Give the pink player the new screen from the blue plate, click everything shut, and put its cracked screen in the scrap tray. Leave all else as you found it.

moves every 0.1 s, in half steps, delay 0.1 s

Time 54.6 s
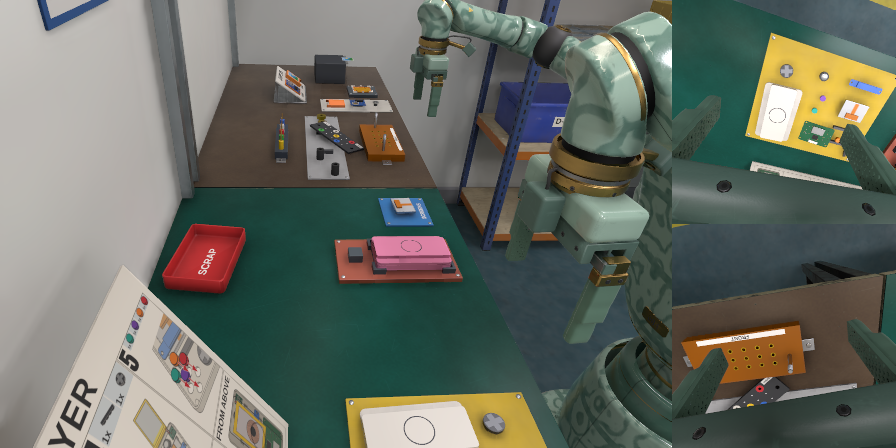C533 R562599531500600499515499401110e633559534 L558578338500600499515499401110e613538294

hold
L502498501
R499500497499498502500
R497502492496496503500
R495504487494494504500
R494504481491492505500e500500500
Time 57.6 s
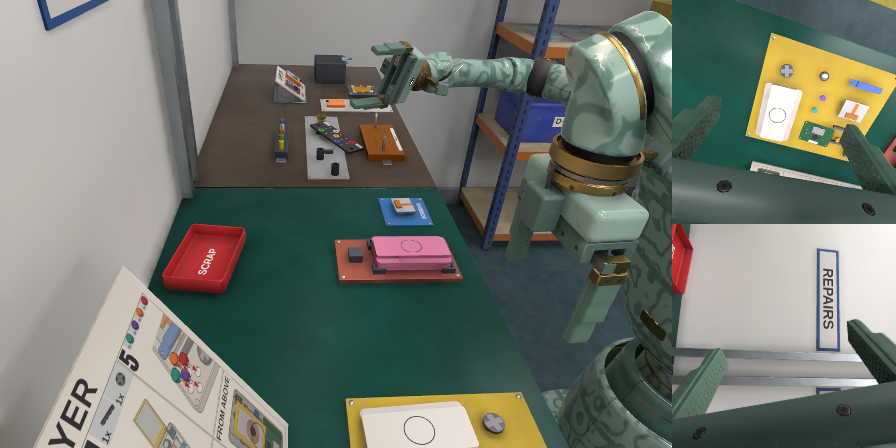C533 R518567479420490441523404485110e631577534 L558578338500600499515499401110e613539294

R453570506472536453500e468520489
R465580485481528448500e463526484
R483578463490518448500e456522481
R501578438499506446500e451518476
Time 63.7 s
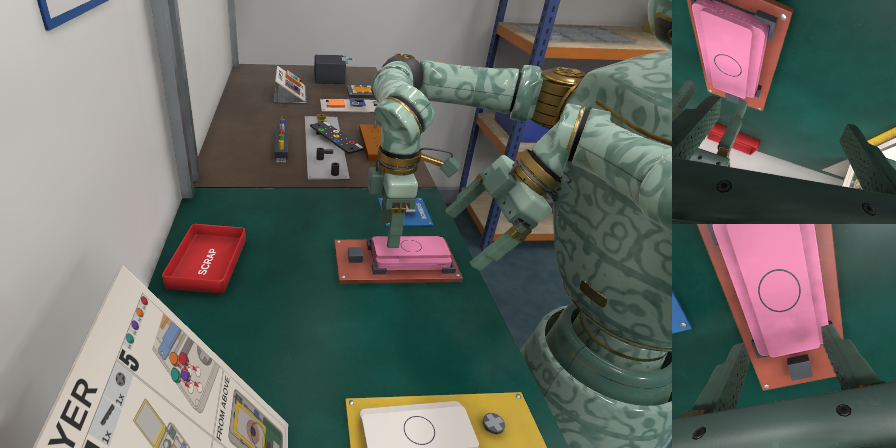C533 R533618421500600500507500400067e540569494 L556606405441581504512513402110e592550334

L494530577499506515500e468528575
L494522557499504511500
L495514538500502509500
L498506519
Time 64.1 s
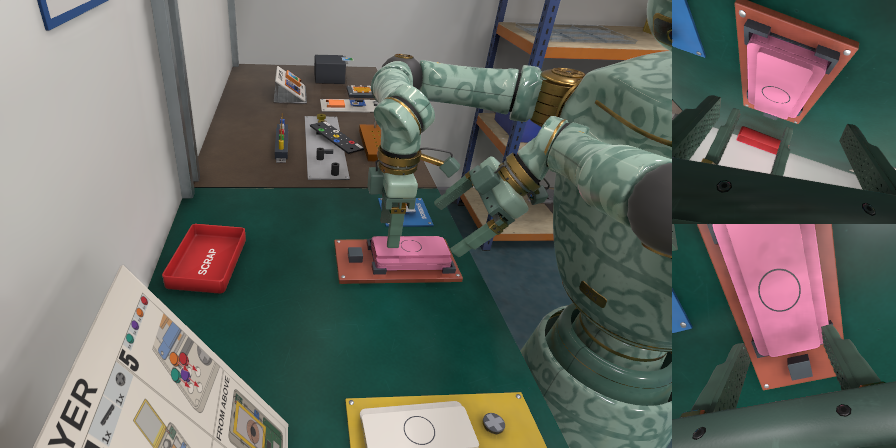C533 R533618421500600500507500400067e540569494 L555612419434575505507513401110e588554345

hold
hold
L503500499
hold
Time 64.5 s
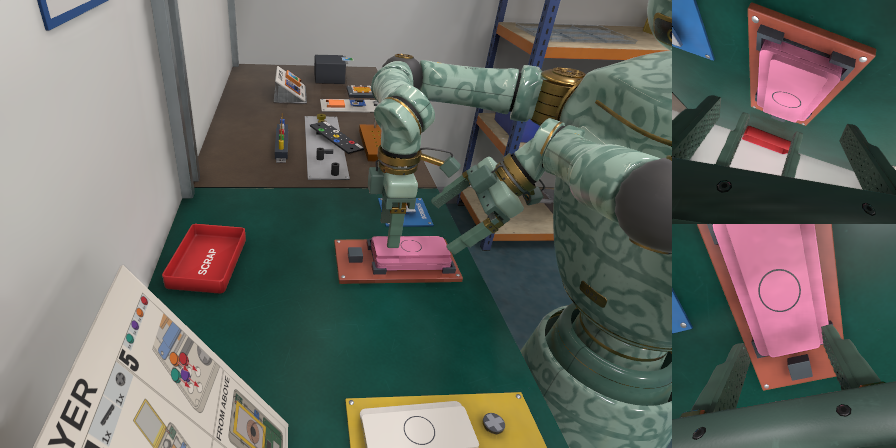C533 R533618421500600500507500400067e540569494 L554612421433574506507514401110e587554348

hold
R504508497 L493502501500500504500
R505518494 L484506501501498512500
R505524494 L470512501504496520500
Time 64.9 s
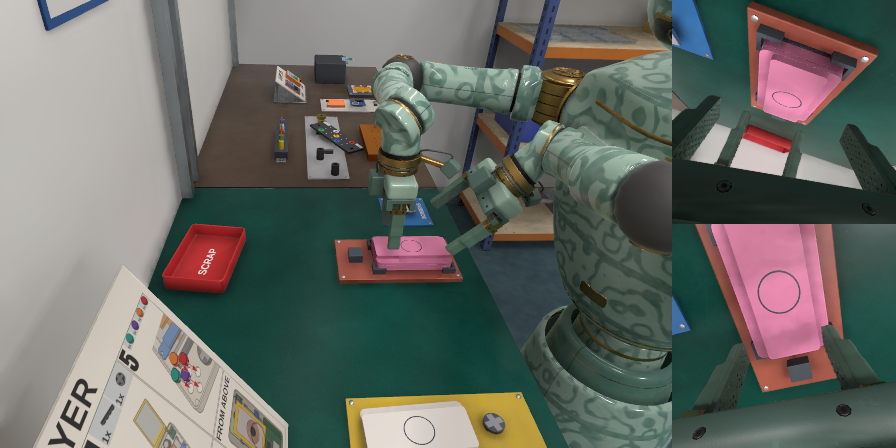C533 R533620420500600500507500400067e540570493 L553613421430571506507515401110e587556348

R504524495500498500500 L462516501503494526500
R504520497 L457520501503494530500
R503516499 L459520502504496529500e493554510
L463522502505496522500e495568502
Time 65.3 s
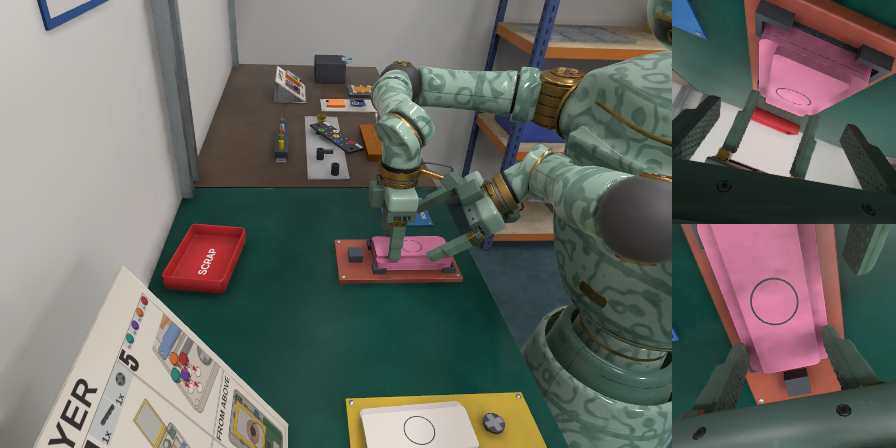C533 R534624420500600500508500400067e540572493 L545617421418558505507518402110e586560350

R501502498500500500480 L469526505503498517500e498572499
L477526506e500558500
R502498501 L485520504500500504500e502540501
L493512501
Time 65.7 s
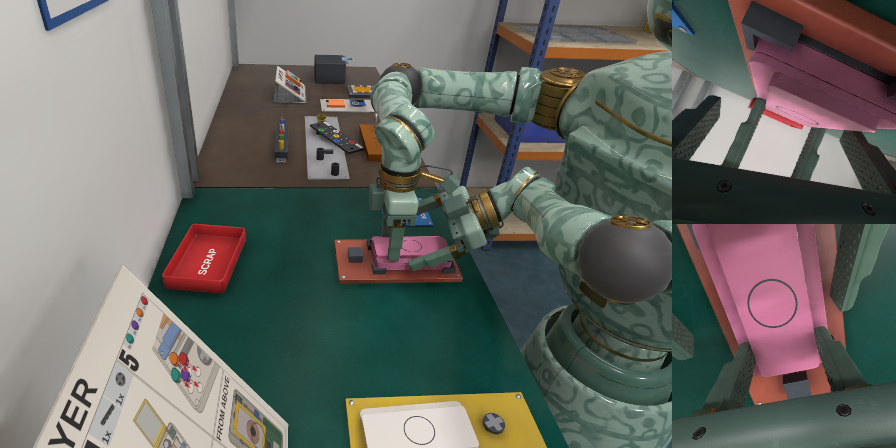C533 R534625420500600500508500400055e540573493 L539622422413550504507520402110e585574350

hold
hold
R502498501500500500490
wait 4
L502498501
R502496501
hold
L502498501
hold
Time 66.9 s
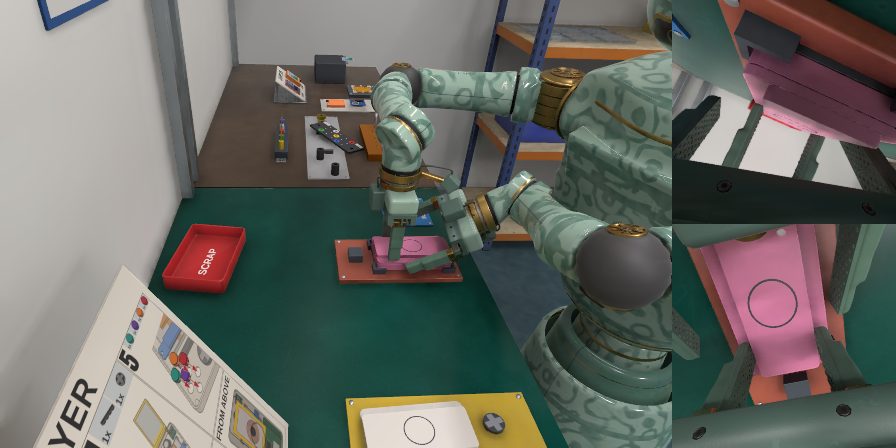C533 R534624420500600500508500400055e540573493 L538623422413549504506520402110e585576350

L501498503
L502498510e499510506
L501498516e501520512
L499500520e500524513
R502498501500502500500 L499500524e501526516
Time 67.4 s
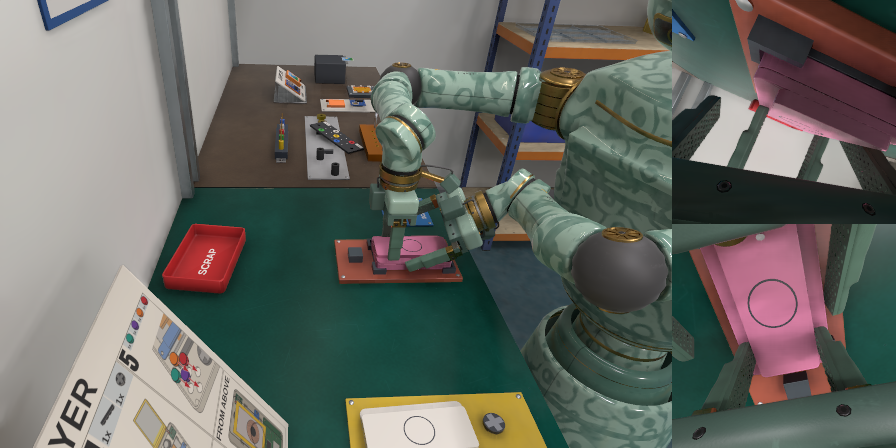C533 R534624420500600500509500400055e540573493 L538623424413549503507519402110e585578351

R502494501 L501504525e503528512
R503492499 L502506528504504500500e504528511
R503490499 L503508526e504526506
R503490499 L503510526e504524502
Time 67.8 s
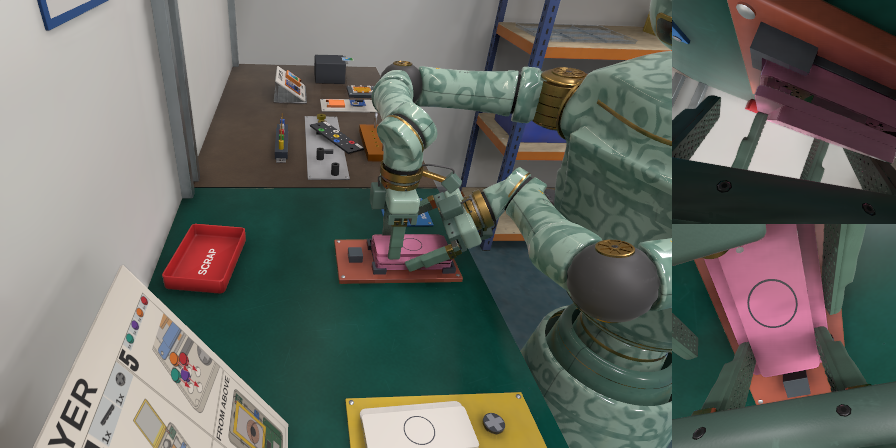C533 R534624420499600501508501400055e540572492 L538624424413549499510516402110e586583353

R503488499 L502512528e504520502
R500490500 L502512528
R499492502 L502512528
hold
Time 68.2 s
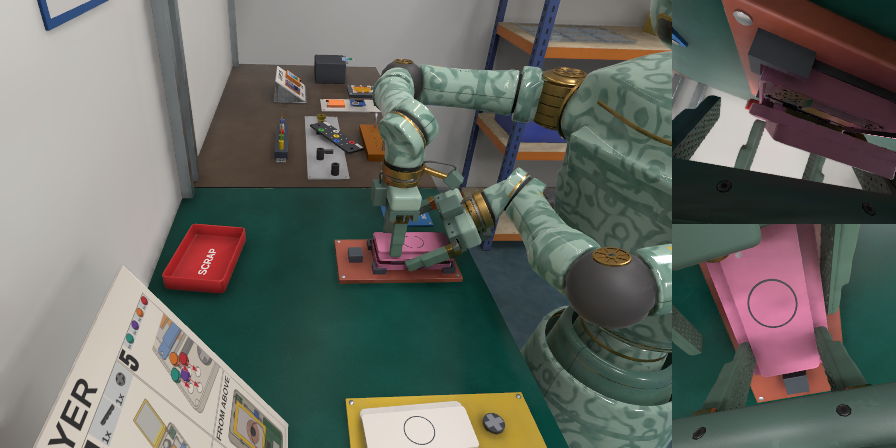C533 R534622419500600501509501400055e540571492 L538624424412548498510514402110e586586354

hold
R499498502
R496496503 L503510526
R483488503 L505506518
R463478502 L505500507512508497500
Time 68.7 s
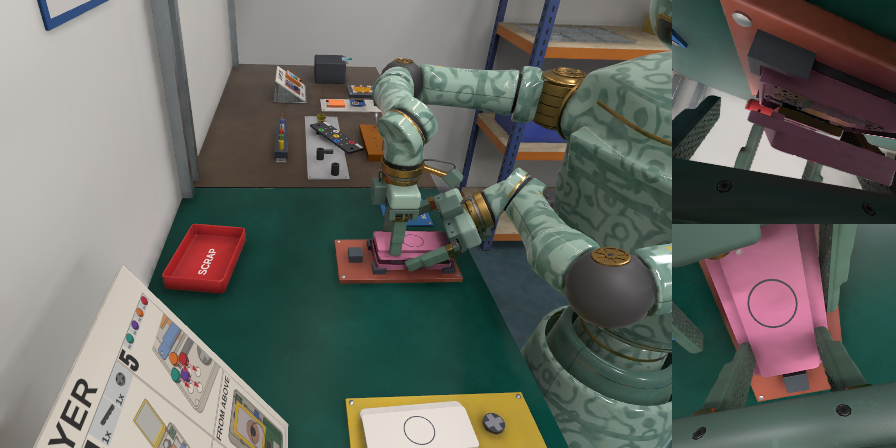C533 R534621419500600500508500400055e540571493 L538624424412548498510514401110e586587354

R437468502e497494488 L505500498506506496500
R416464504 L507500490499504497500
R408468515 L508502488492502498500
R413478533 L507506490489502499500
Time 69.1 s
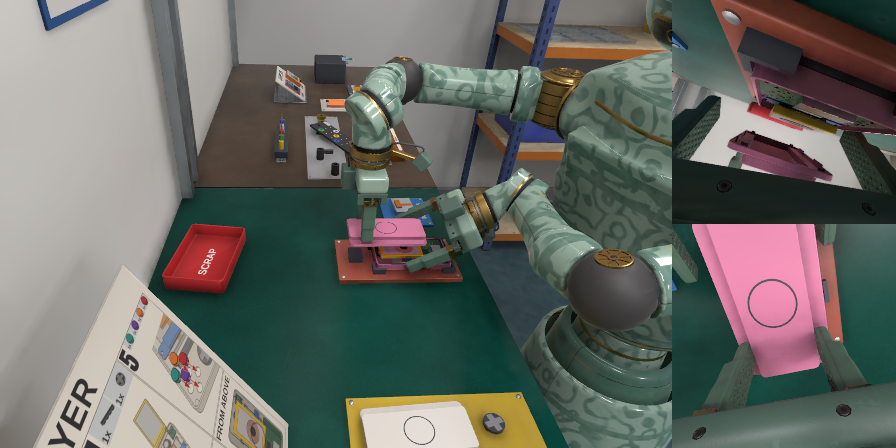C533 R519615421501600500507500400055e540570491 L539624423413550500507513401110e586586351

R437496565 L507508495487502500500
R463516593 L506508496485500499500e497494512
R480530604 L505508498487500498500
R486538598 L504506497489500499483
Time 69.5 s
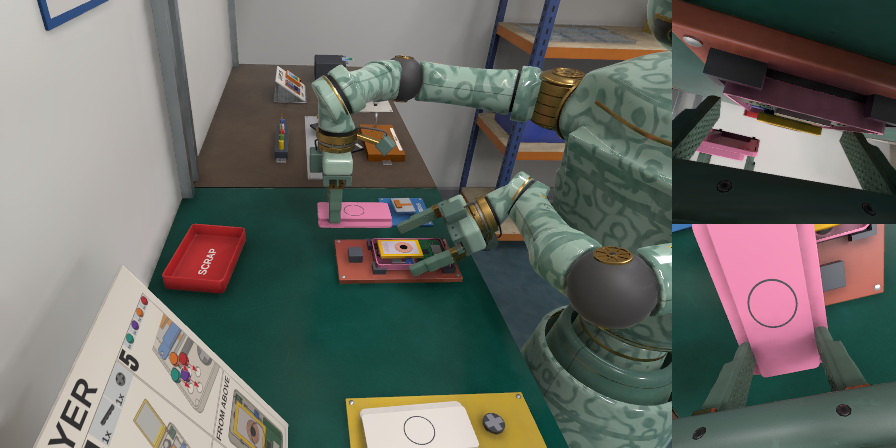C533 R507617438500600499508499400055e542572501 L540626421414550495507502400110e586585352

R491552564
R498560532 L503500499498500499478
R499550511
R501534503
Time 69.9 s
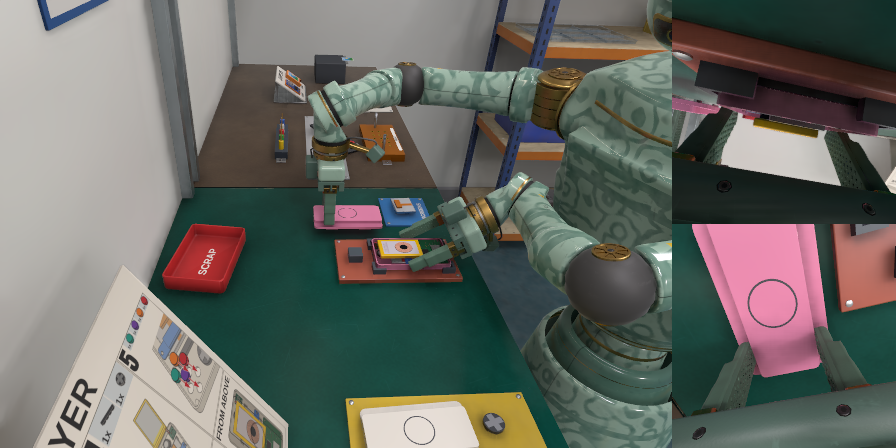C533 R505627446501600500508500400055e545576507 L540627421414550494507499400080e586585353

R502516501
R503504499499500502510
L500498500500500500490
R500498500500500500500
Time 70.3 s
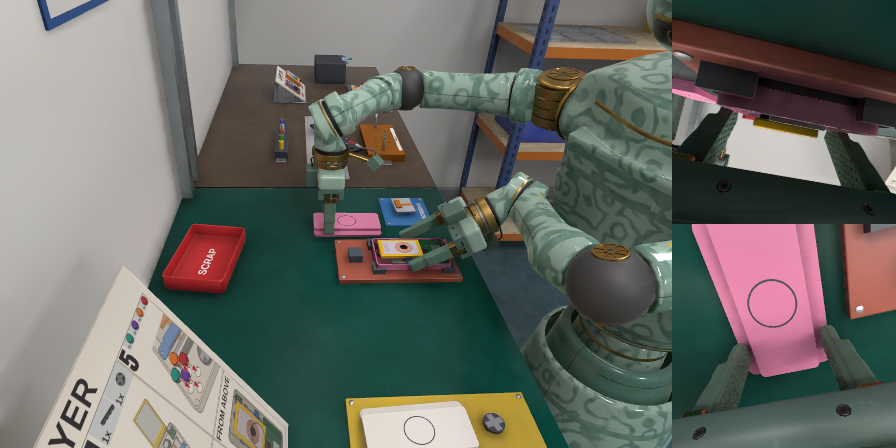C533 R506630447500600499508499400065e546579508 L540627421414550494507499400079e586585353

hold
hold
R502498501
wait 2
R504480495
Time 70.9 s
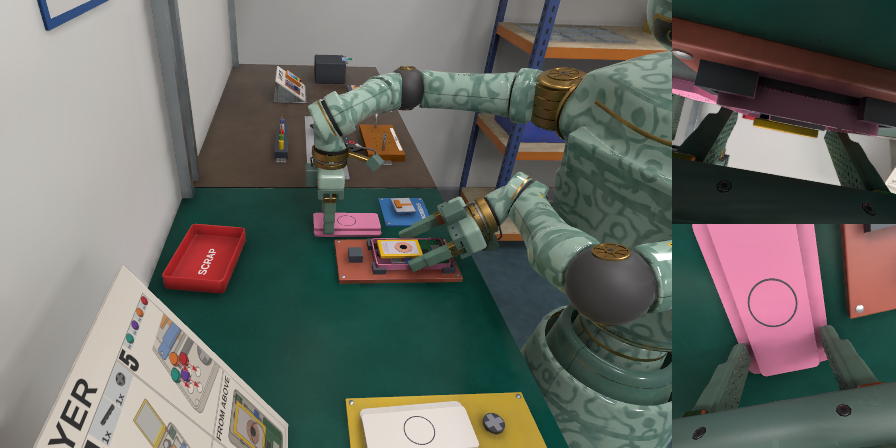C533 R505630447500600499508499400065e546579508 L540627421414550494507499400079e586585353

R513464486502500496500
R537460460501500489500
R561466434501500485489
R573472420502500483500
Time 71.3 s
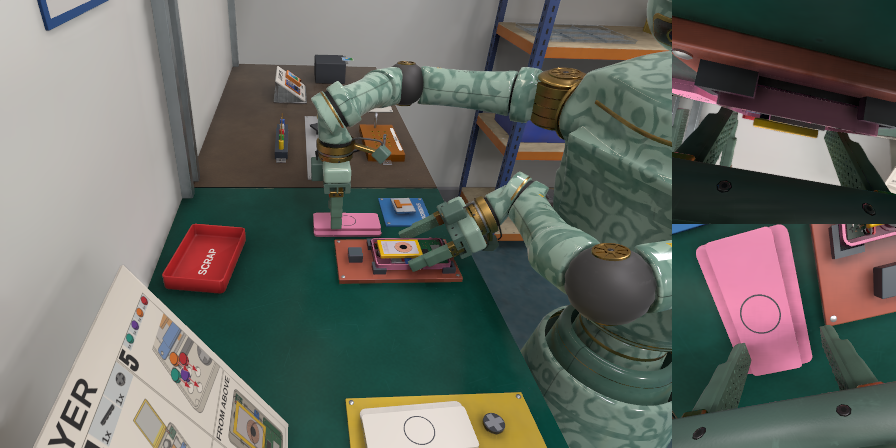C533 R511624441505600500508500400064e544575506 L540627421414550494507499400079e586585353

R578474418501500480500
R587478427502500479500
R596484440502500479500e489492459
R598494459501500480500
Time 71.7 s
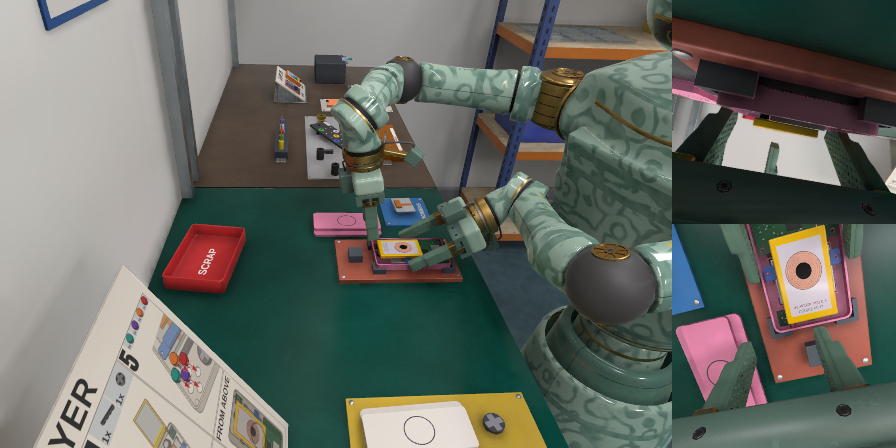C533 R530618424520598502508500400054e540570493 L540627421414550494507499400079e586585353

R594504477500500482500
R573506491501500485500
R550504498501500489500
R525502499
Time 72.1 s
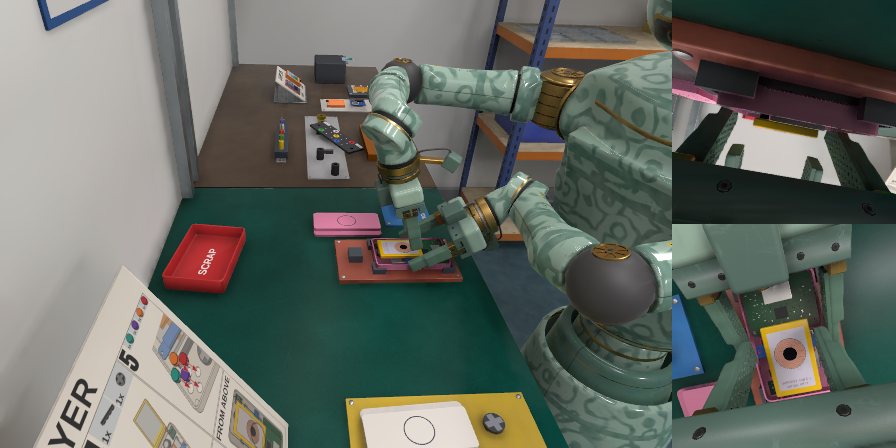C533 R545619421529596503508501400054e540571492 L540627421414550494507499400079e586585353

R509502500
hold
hold
hold
hold
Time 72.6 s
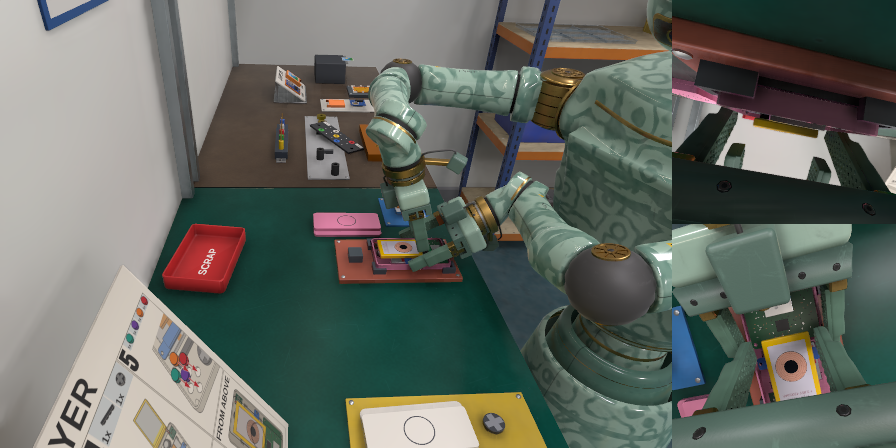C533 R547620421531595503508500400054e540571492 L540627421414550494507499400079e586585353

R500512500498498499500
R499524502
R499526502
R500522500
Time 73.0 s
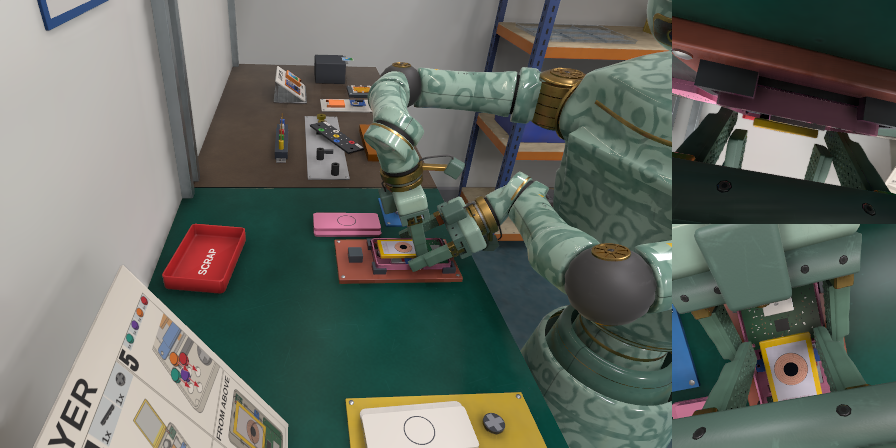C533 R547623421531595502509500400054e540573492 L540627421414550494507499400079e586585353

hold
R502504501
R502500501
R502498501500500500486
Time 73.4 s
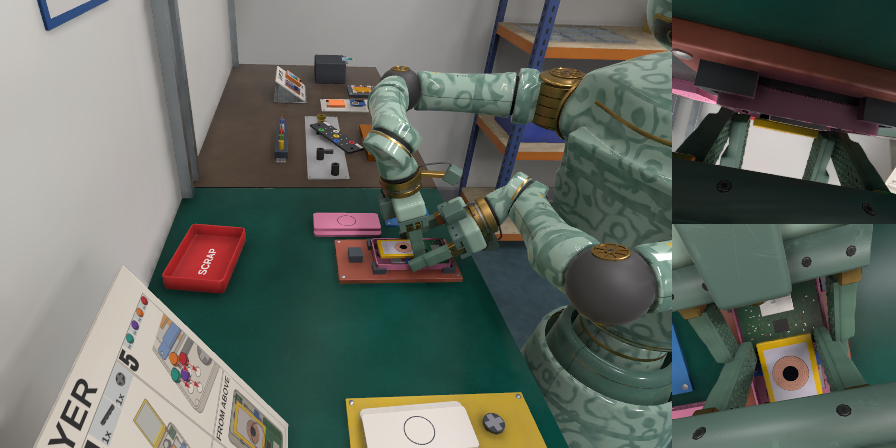C533 R547625421531595502509500400054e540575492 L540627421414550494507499400079e586585353

hold
hold
L502500501
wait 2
R500488500 L502508501
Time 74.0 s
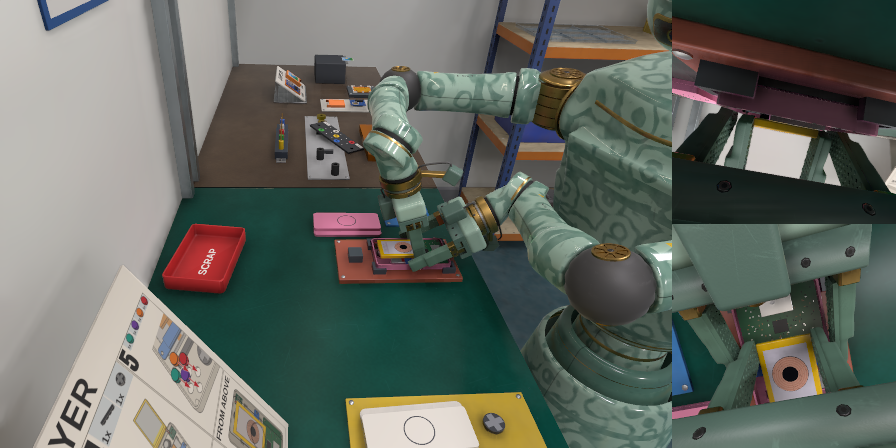C533 R547625421531595502509499400048e540575492 L540627421414550494507499400079e586585353

R497476501 L502516501
R489452499499500502500 L502520501
R479432498499500506500
R462436497497500516500 L502516501
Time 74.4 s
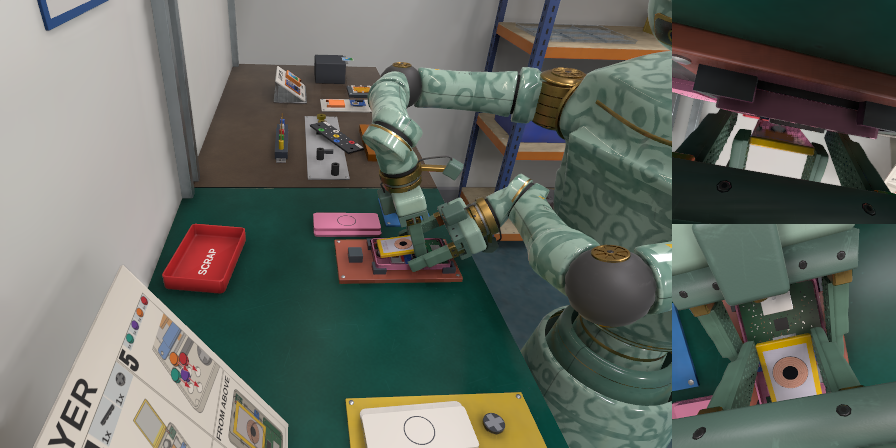C533 R546621421531595503509500400048e540572492 L540627421413548494507499400080e586586353

R448442497497500525500 L502512501
R436454495497498530500e501480498 L502506501
R429468494496498531500 L502502501
R424486496496498531500
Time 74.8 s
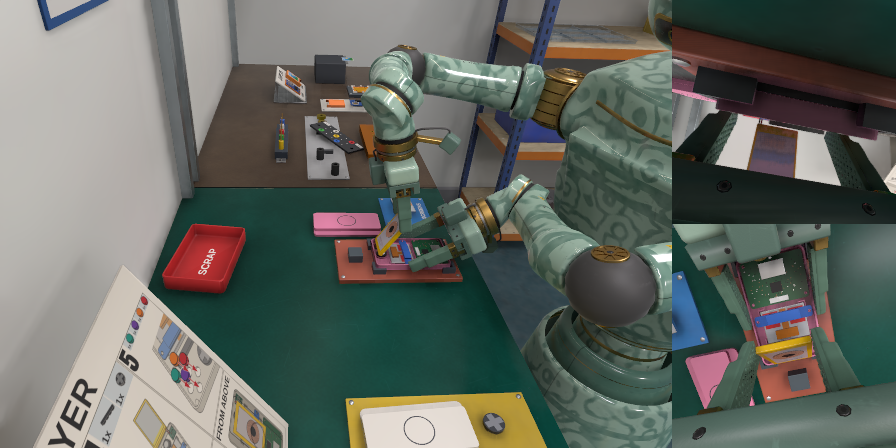C533 R536609420517599502508500400048e540564490 L540627421413549494507499400079e586586353

R425502494496498531500
R428518496496500531500
R433534496498500532500
R444550497498498532500 L502502501501500498500
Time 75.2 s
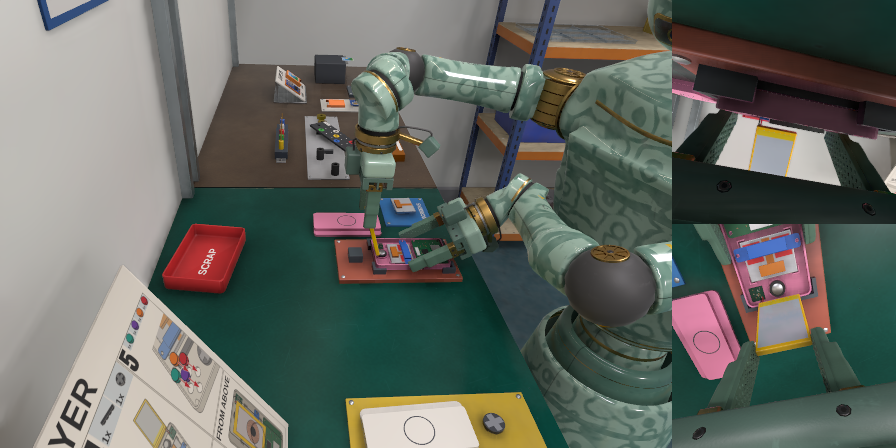C533 R520609419495600499509500400049e539565489 L540627421413549494507499400079e586586353

R457560497497498530500
R474562498497498525500
R487556500497498521500
R497544501497498514500
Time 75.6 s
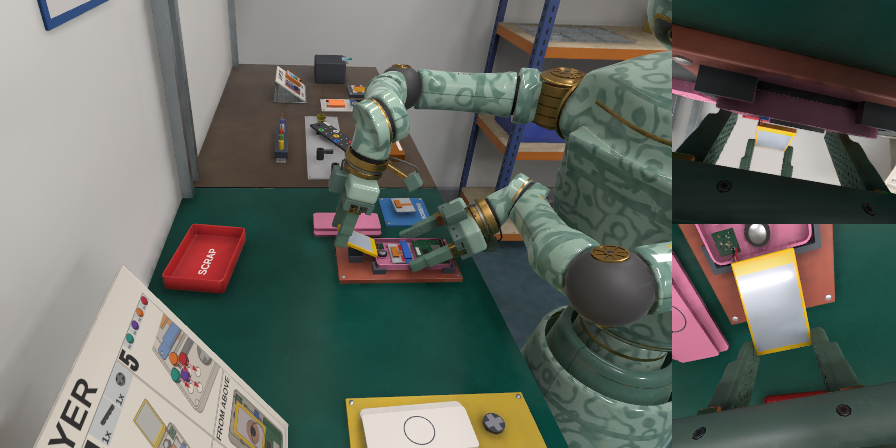C533 R510619418473596498509500400049e539574490 L540627421413550494507499400079e586586353

R504532502499498506500
R506518501501498503500
R506508501502498501510
R506502501503498499509
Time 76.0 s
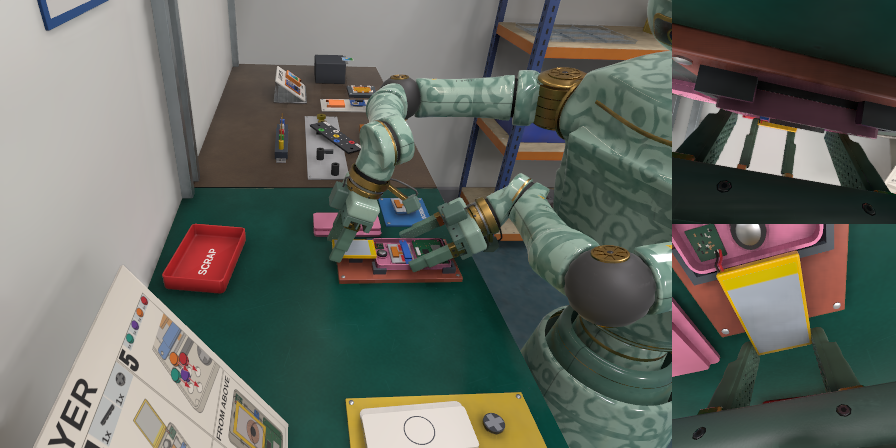C533 R508626417465594496508499400048e540579492 L540627421413550494507499400079e586586353

hold
hold
R502500501
hold
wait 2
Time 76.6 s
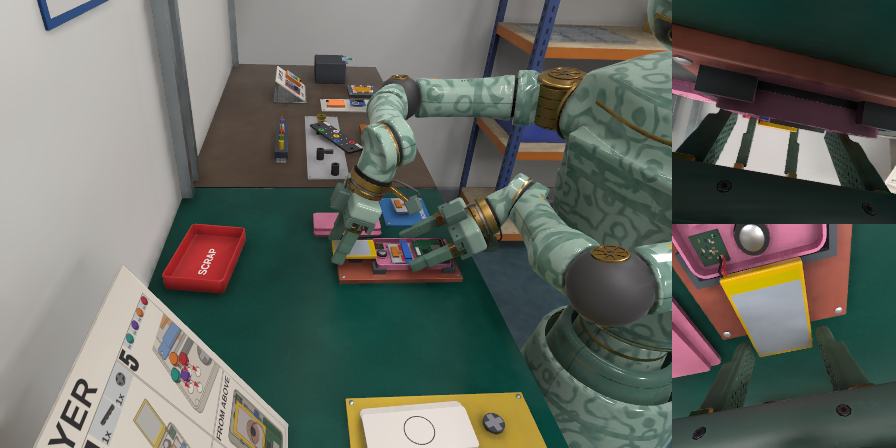C533 R509626418466594497509500400057e540579491 L540627421413550494507499400079e586586353

hold
R500502500
hold
R500500500
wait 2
R506486501
R517474502499500497500
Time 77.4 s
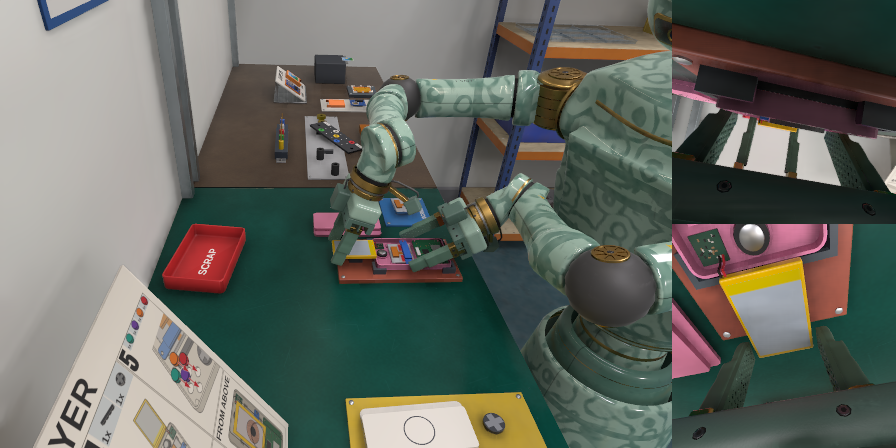C533 R509626418466594497509500400057e540579491 L540627421413550494507499400079e586586353

R543476503500500487500
R569488505502500477492
R581496506502500472500e500488504
R586498506502500468500e500492504
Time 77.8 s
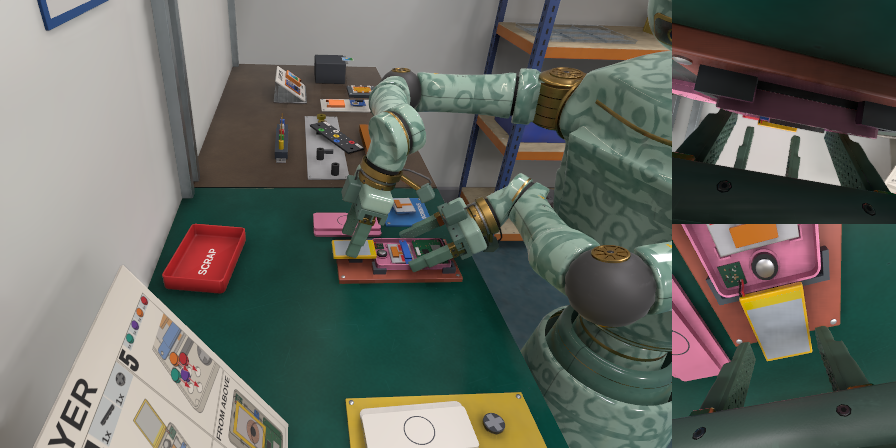C533 R517622418474597497509500400049e540575492 L540627421413550494507499400079e586586353

R581500506501500470500
R572500504502500474500
R554500504502500481500
R537500502503500486500
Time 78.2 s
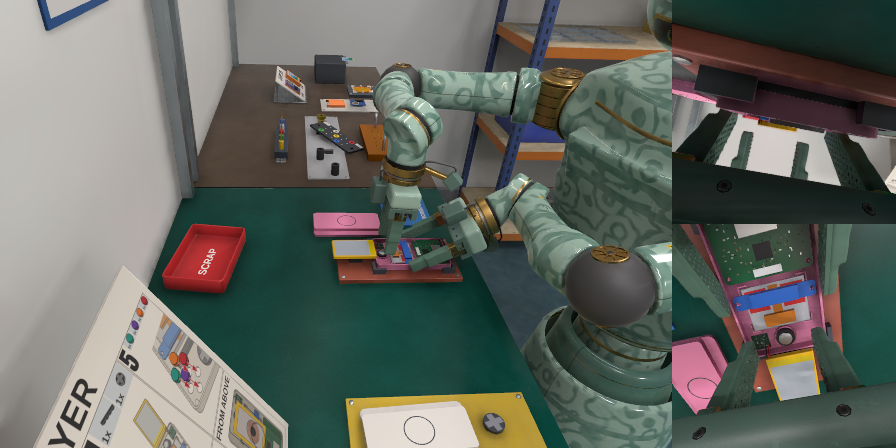C533 R534622420494600499509499400049e540573493 L540627421413550494507499400079e586586353

R520500501
hold
hold
hold
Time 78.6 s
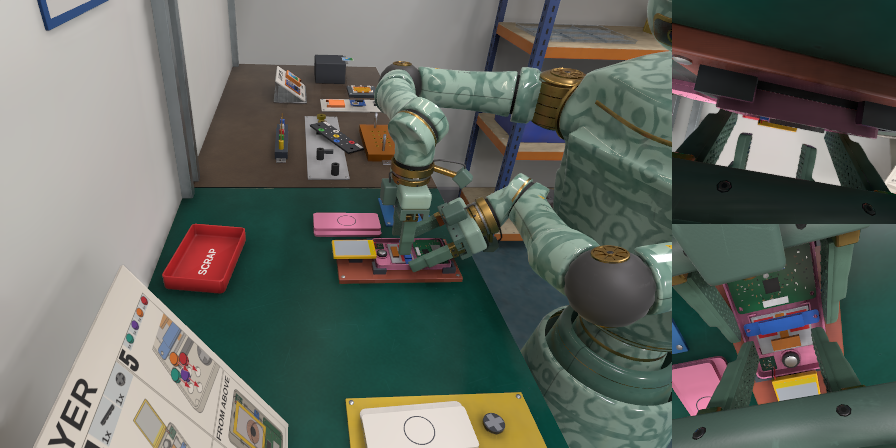C533 R539622420500600500509500400049e540573493 L540627421413550494507499400079e586586353

R500510500
R502520501
R502524501
R500518500500502500500
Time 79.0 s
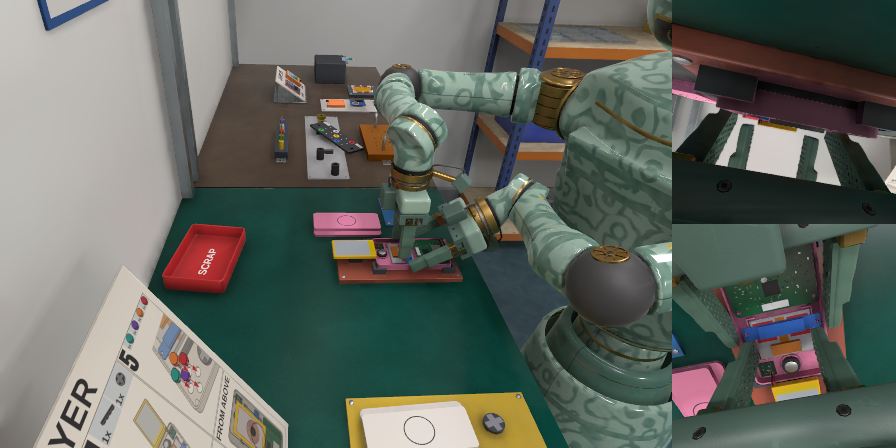C533 R539625420500600500509500400049e540574493 L540627421413550494507499400079e586586353

R500510500
hold
hold
R502500501500500500484
hold
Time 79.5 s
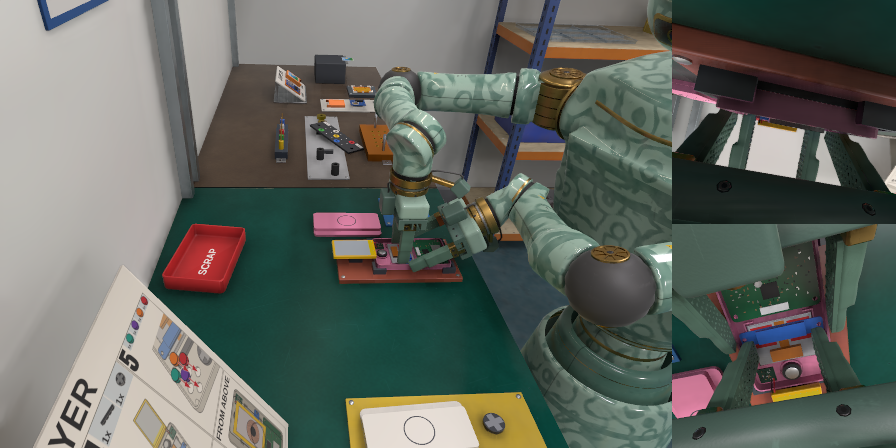C533 R539627420500600500508500400049e540576493 L540627421413550494507499400079e586586353

hold
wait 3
R500498500498500499490 L500506500
R500496500 L500508500
R500490500 L500512500
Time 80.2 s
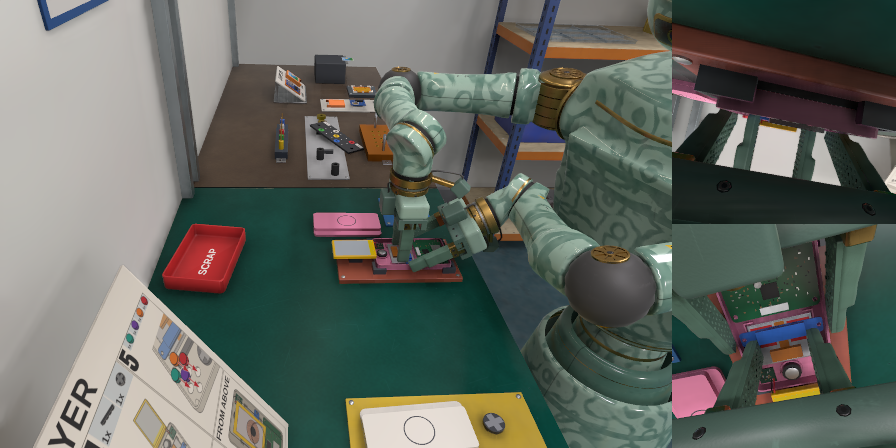C533 R539627420500600500508500400041e540576493 L540627421413550494507499400079e586586353

R500486500500500500500 L500516500
R500486500 L500520500
R500486500 L500522500
R499486502 L500524500
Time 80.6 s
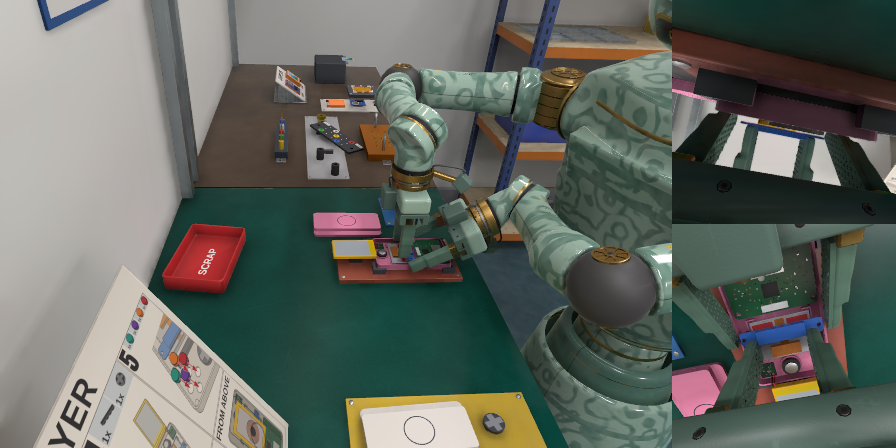C533 R539624420500600500508500400041e540574493 L540627421412548494507499400080e586586353

R497488501 L500526500
R497492501
hold
hold
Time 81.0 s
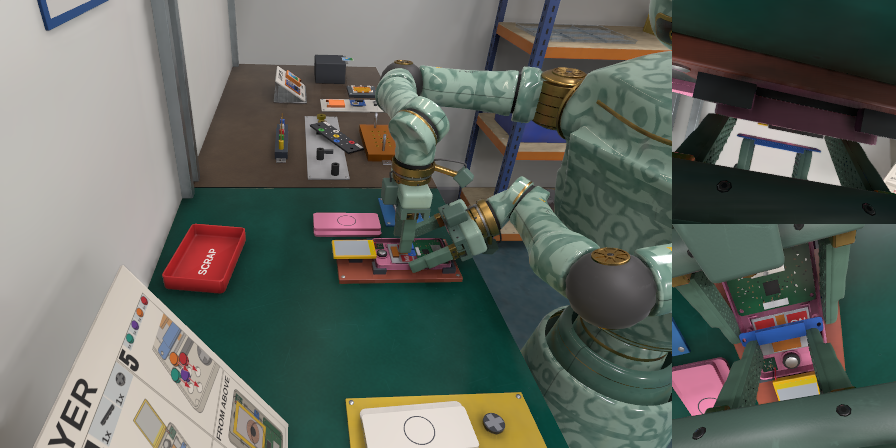C533 R539622420500600500508500400041e540572493 L540627421412547494507499400080e586587353

hold
hold
hold
R496500500
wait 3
R485496508 L500518500e499494502
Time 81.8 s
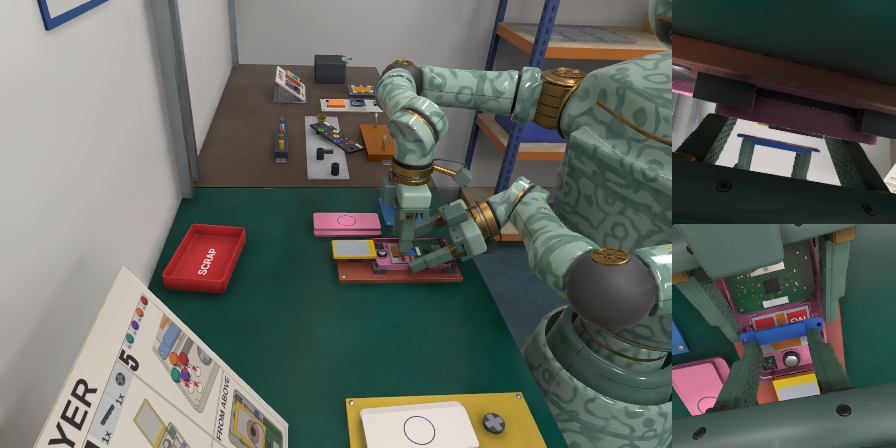C533 R539622420500600500508500400041e540572493 L540627421412547494507499400080e586587353

R470488521 L500510500
R458484546 L500502500
R458486568 L500496500501500494512
R468494589e528508574
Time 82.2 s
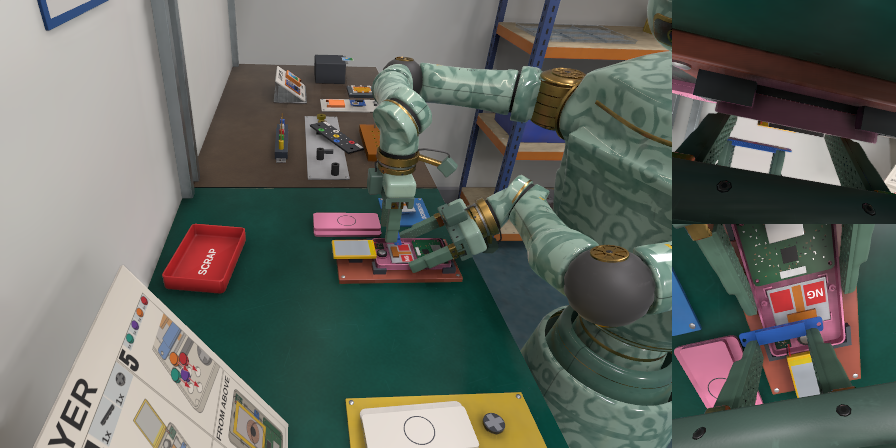C533 R532620427501600499508499400041e541571498 L540627421413549494507499400080e586586353

R481502598 L502494501
R488508601 L502482501
R488508601 L501466498
R489508604 L495452487499500497500
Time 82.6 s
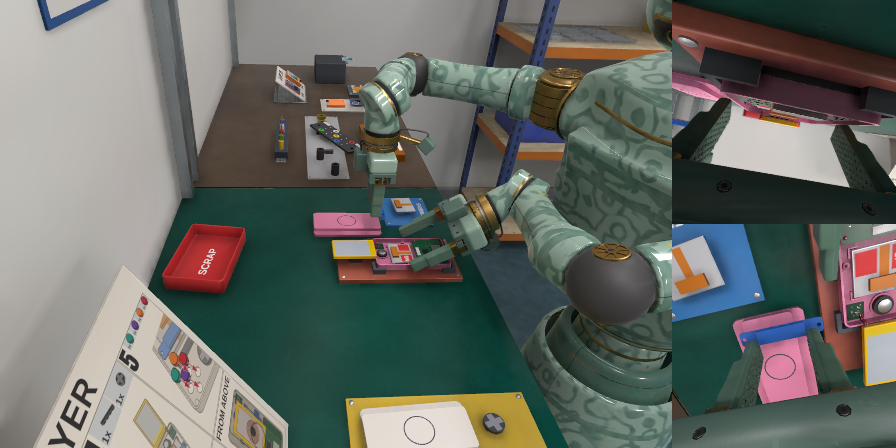C533 R527620447501600499509499400041e549573515 L540624421414550494507500400092e586585353

R488508601 L491448469500500496500e501462467
R489512599 L487456440500500491500e507460439
R489520590 L488474416502500487500e519468416
R493536561 L487482404501500485500
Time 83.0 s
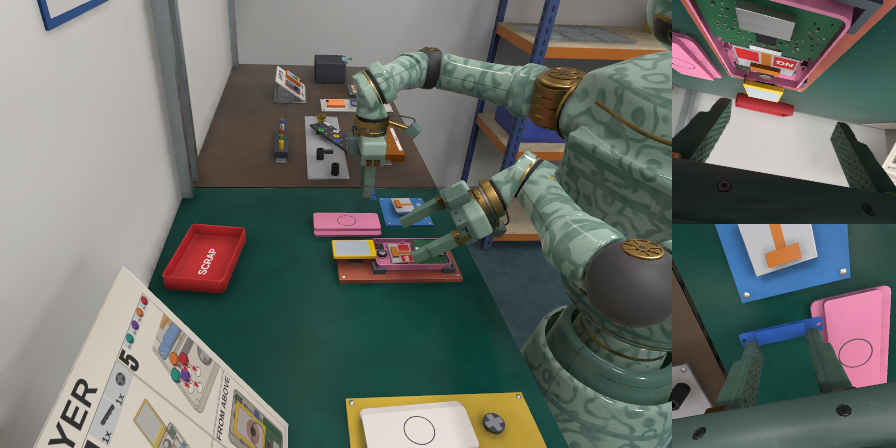C533 R525622469501600499509499400041e561573530 L538615412416555494507499400092e586578345

R498548528 L487484403501500485500
R500544509 L486482402501500485500
R501528503 L487484404502500483500
R500512500 L490484415501500485500
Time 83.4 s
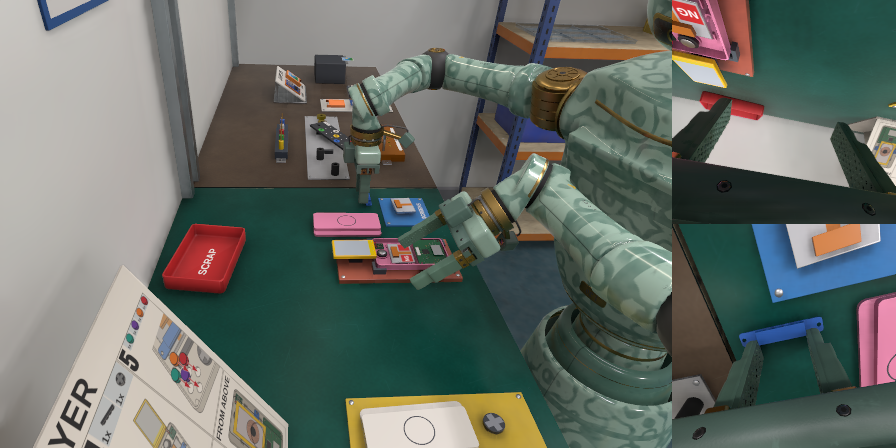C533 R524632475501600499508499400041e566575534 L534611388424565495506499400092e596573321

R501504498500500500510 L492486425502498487500
R501502498500500500509 L494490444500498491500
L494494462
L497496483499500497500
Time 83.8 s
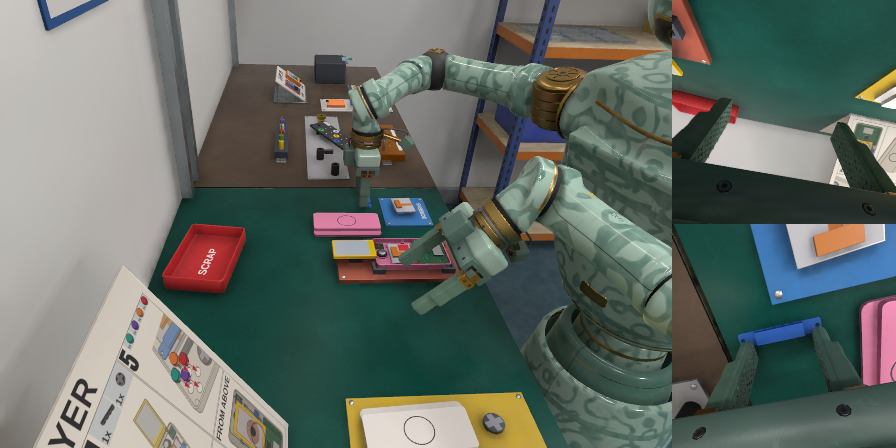C533 R524632475501600500508500400050e566575534 L533609376429570495507499400092e602571313

hold
hold
hold
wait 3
R500484500
